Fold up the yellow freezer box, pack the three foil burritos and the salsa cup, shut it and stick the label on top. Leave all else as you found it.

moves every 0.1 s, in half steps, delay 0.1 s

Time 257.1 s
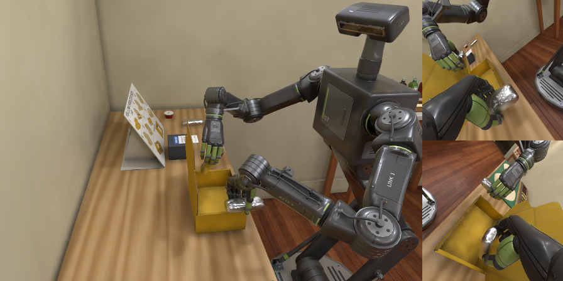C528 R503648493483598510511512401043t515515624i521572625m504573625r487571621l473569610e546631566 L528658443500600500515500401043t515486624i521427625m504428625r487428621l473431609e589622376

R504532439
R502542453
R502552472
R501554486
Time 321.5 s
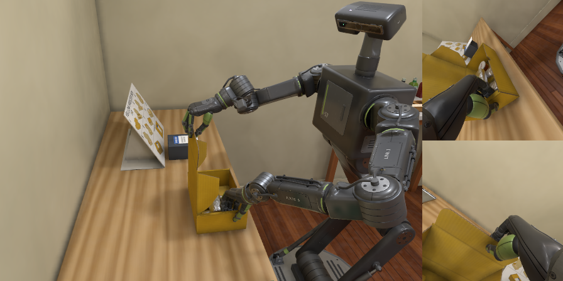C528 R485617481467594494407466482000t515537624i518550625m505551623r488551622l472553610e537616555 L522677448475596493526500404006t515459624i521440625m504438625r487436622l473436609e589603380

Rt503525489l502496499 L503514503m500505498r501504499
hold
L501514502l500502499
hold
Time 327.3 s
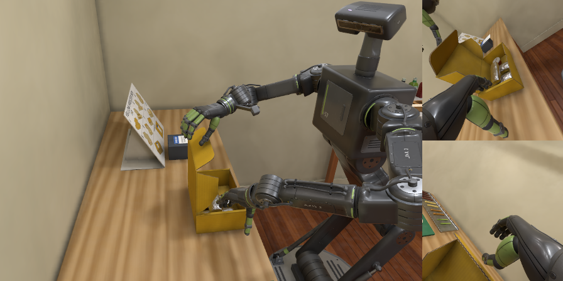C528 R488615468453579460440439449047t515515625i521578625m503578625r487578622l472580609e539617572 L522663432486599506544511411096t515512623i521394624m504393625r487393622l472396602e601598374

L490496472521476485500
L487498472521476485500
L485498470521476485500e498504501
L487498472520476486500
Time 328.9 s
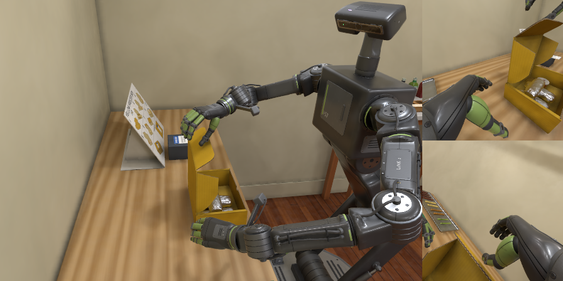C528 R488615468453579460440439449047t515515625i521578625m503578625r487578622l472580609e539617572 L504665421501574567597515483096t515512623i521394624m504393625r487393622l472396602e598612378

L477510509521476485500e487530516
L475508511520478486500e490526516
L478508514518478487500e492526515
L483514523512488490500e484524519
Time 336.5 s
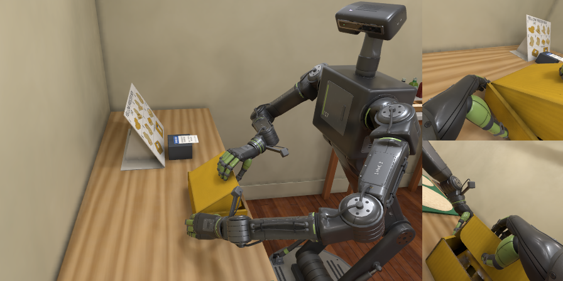C528 R518655473453579461439439450048t517514624i521578625m504577625r487573622l472574609e560644581 L500678444511570570599500484096t515512623i521394624m504393625r487393622l472396602e588622388

hold
hold
Rt497502500i500499500
Rm500499500
hold
hold
hold
Rt497501500
Rt497500500
hold
Rt498500500m500501501
Ri501500500
hold
hold
Ri499500500
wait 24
R503514503498500504500
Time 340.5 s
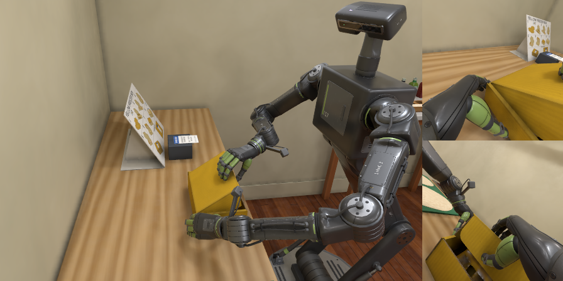C528 R518655473453579461439439450048t517515625i521578625m504577626r487573622l472574609e560644581 L500678444511570570599500484096t515512623i521394624m504393625r487393622l472396602e588622388

R508528504495500507500
R511530507494500508500
R511524509495502507500
R511516509500502500500t499502500i500498500
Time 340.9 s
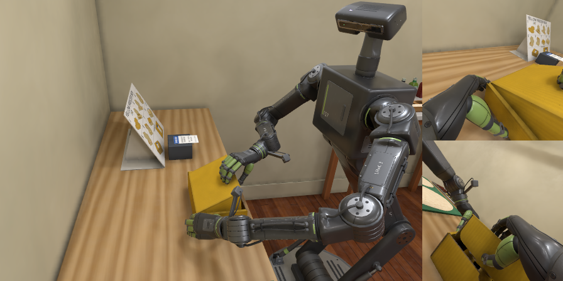C528 R520661474450575458442434452049t517514625i521579625m504577626r487573622l472574609e567649582 L500678444511570570599500484096t515512623i521394624m504393625r487393622l472396602e588622388

R513506510506500492500t499504500i500496500m500499500
R512498508514500483500t498507499i500494499m500498499
R509494508522500476500m500497499
R508494504524498472500t499506499i500493499m500496499r500498500l500499500e448462482
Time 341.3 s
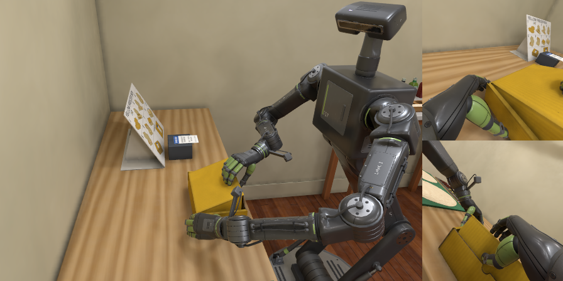C528 R523662475459584466434447447044t516519624i521578625m504577625r487573622l472574609e562646581 L500679444511570570599500484096t515512623i521394624m504393625r487393622l472396602e588622388

R507496502524498472500i500495500l500498500e451462476
R506498500524500472500t500496500i500501500m500502500r500506500l500506500
R506500500524500472500t499495501i500502501
R504504499524500472500i501502501
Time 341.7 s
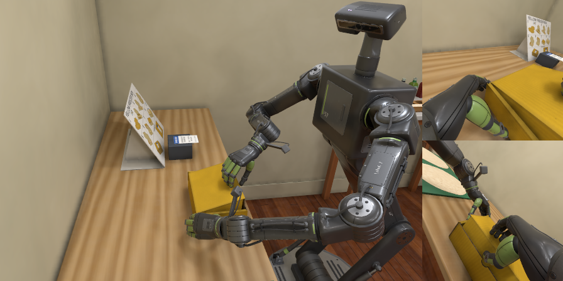C528 R524662476476595480427469440043t515519624i521577625m504576625r487575622l472577609e555640577 L500678444511570570599500484096t515512623i521394624m504393625r487393622l472396602e588622388

R502508499521500472500
R502514499519500473500
R503520500519500476500
R504524499514500483500
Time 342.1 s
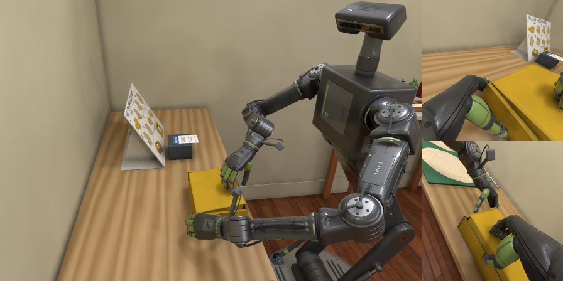C528 R525666476498600498423497436048t515516625i521579626m504578625r487578622l472580609e548635568 L500679444511570570599500484096t515512623i521394624m504393625r487393622l472396602e588622388

R503522500508500491500i500499499
R504512502505500496500
R503504503i500498499
hold
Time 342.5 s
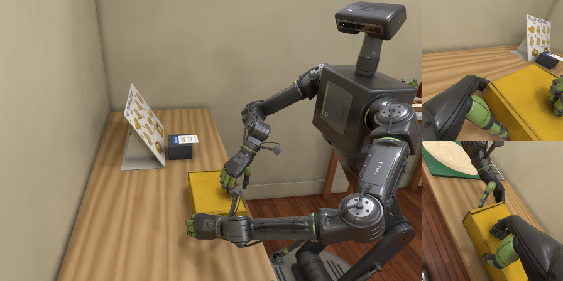C528 R526669476503600502423503436047t515516625i521578625m504578625r487578622l472580609e548635566 L500678444511570570599500484096t515512623i521394624m504393625r487393622l472396602e588622388

Ri499499500
hold
hold
Rm500500501
Ri500501501
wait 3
Ri501501500
Rm500501500
hold
Ri500501499
hold
R501480502e490486501 L498484486
R503454503498500501500 L493464461
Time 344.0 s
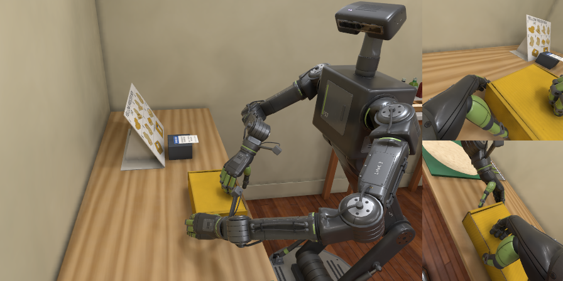C528 R526669476502600502423503436047t515516625i521578625m504578625r487578622l472580609e548635566 L500679444511570570599500484096t515512623i521394624m504393625r487393622l472396602e588622388

R501434502495500504500i500500501 L494446447
R503432503495500504500 L503436448
R503452503 L508432451e512458474
Ri500499500 L510428453e513458476
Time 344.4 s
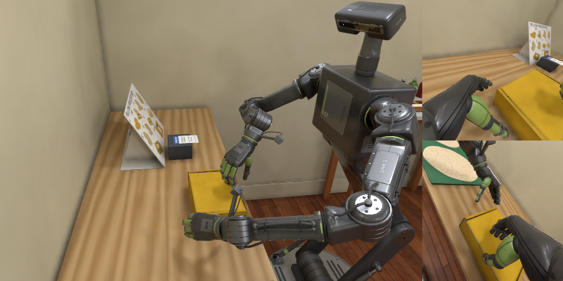C528 R526657476500600500423500437048t515516625i521578626m504578625r487578622l472580609e545630566 L499669434511570570599500484096t515512623i521394624m504393625r487393622l472396602e590617384

L507448468
R501498502 L505478490
hold
hold
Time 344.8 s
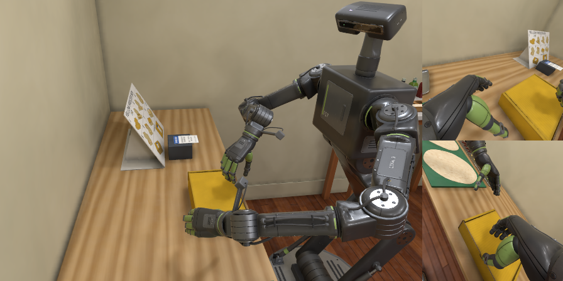C528 R526655476500600500423500436047t515516625i521578626m504578625r487578622l472580609e544629566 L501658427511570570599500484096t515512623i521394624m504393625r487393622l472396602e593611380

hold
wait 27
B500499502
B498495513
B495489531
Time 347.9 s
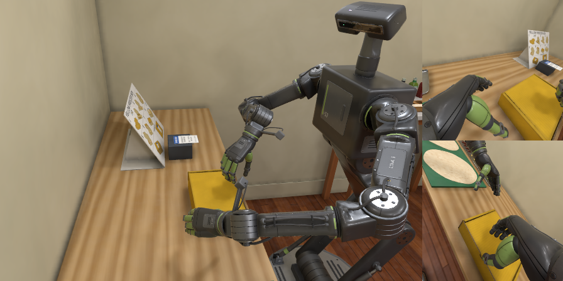C528 R526655476500600500423500436047t515516625i521578626m504578625r487578622l472580609e543629565 L501659426511570570599500484096t515512623i521394624m504393625r487393622l472396602e595611381

L504494505497500500500 B493483547
B492478557
B492477559
B492479555
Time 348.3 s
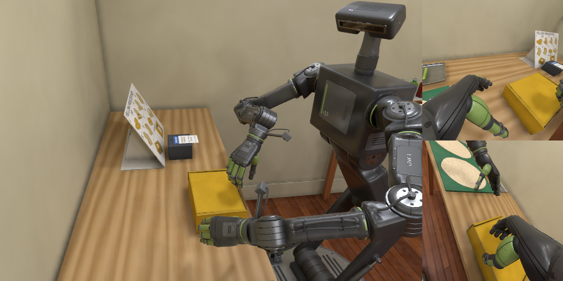C528 R533655469500600500434500425047t515516625i521578626m504578625r487578622l472580609e536629560 L516658416501571571600500499096t515512623i521394624m504393625r487393622l472396602e616610386

B494484544
L500502497 B496490528
hold
hold
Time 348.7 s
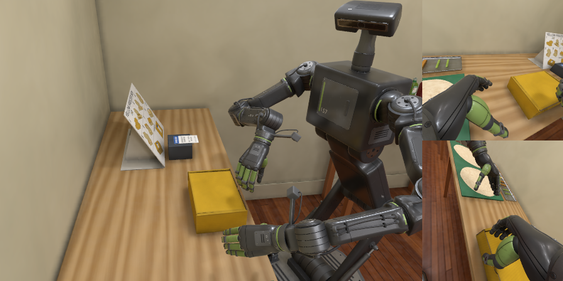C528 R538655465500600500442500418047t515516625i521578626m504578625r487578622l472580609e532629555 L528658411493571570599500511096t515512623i521394624m504393625r487393622l472396602e628610390

hold
hold
hold
hold
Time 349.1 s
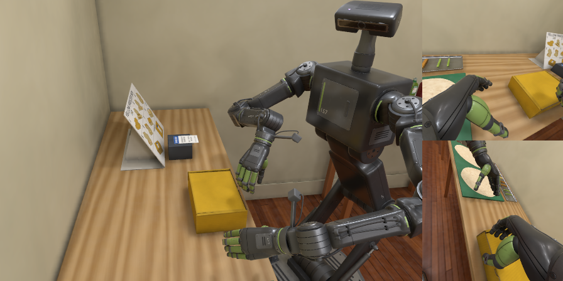C528 R538655464500600500442500418047t515516625i521578626m504578625r487578622l472580609e532629556 L528659410493571570599500510096t515512623i521394624m504393625r487393622l472396602e628610390

hold
hold
hold
hold
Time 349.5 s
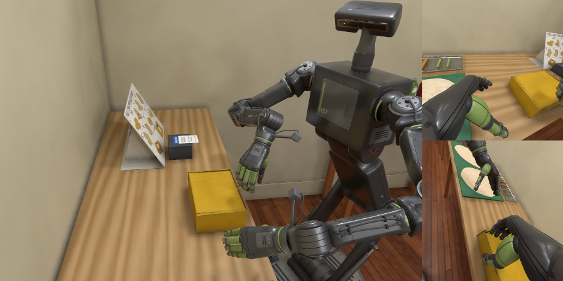C528 R538655464500600500442500418047t515516625i521578626m504578625r487578622l472580609e532629556 L528659410493571570599500510096t515512623i521394624m504393625r487393622l472396602e628610390

hold
hold
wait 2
R485498544497508505500t500502500i500499500m500499500r500497500l500497500
R470498586493516511500t501509499i500495500m500498500
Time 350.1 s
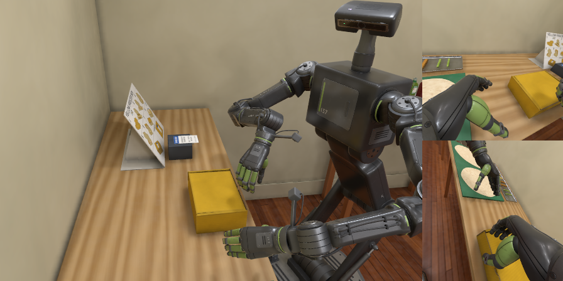C528 R538655465500600500442500419047t515516625i521578626m504578625r487578622l472580609e532630559 L528659410493571570599500510096t515512623i521394624m504393625r487393622l472396602e628610390

R466498602492518512500t500503500i500497500m500496500r500497500
R468498601492518512500t501509498i500495499m500496499
R468498598493518511500t500498500i500500499m500498500
R467498594493518511500i500501500e520482601
